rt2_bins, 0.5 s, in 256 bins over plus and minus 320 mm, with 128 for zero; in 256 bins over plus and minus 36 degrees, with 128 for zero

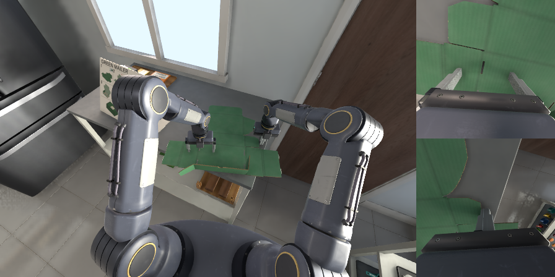R 597 -186 16, 0 0 -100, 2 -100 0, 0. L 509 111 15, 1 0 -100, 13 -99 0, 110. Base. Head 8 52. Camera 48 9 705, 61 9 -79, 14 -99 0

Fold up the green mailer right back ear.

0 128 133 139 182 129 127 255 128 128 128 128 128 128 0 128 128 128 128 128
